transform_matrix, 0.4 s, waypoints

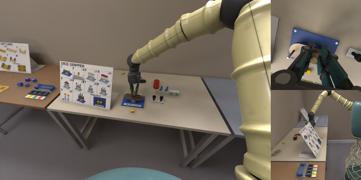R 732 68 93, -1 -1 -100, -7 -100 1, 19. Base. Camera 134 8 608, 76 7 -65, 9 -100 0
matrix: 0.998 -0.068 -0.011 0.732 -0.068 -0.998 -0.011 0.068 -0.010 0.011 -1.000 0.093; gripper: 0.019
base: 0.000 0.000 0.000

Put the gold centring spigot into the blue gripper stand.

matrix: 0.998 -0.068 -0.016 0.727 -0.068 -0.998 -0.005 0.072 -0.016 0.006 -1.000 0.089; gripper: 0.010
